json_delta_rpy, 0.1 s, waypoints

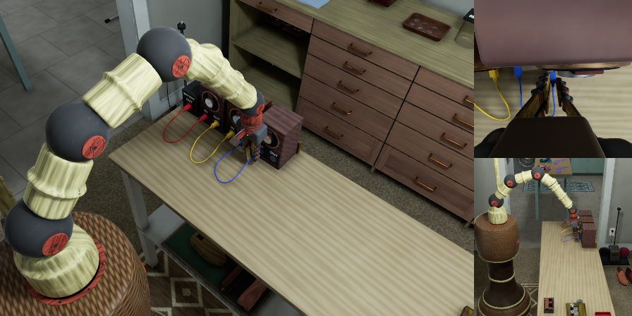R 687 151 58, 15 4 -99, 28 -96 0, 12. Base. Camera 88 -568 1127, 39 52 -76, 83 -55 4

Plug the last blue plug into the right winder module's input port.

{"arm": {"position": {"x": 21.5, "y": 6.5, "z": 3.3}, "rotation": {"roll": -0.3, "pitch": 0.2, "yaw": -0.4}, "grip": 0.00}, "base": {"forward": 0.0, "left": 0.5, "turn_left": 0.0}}
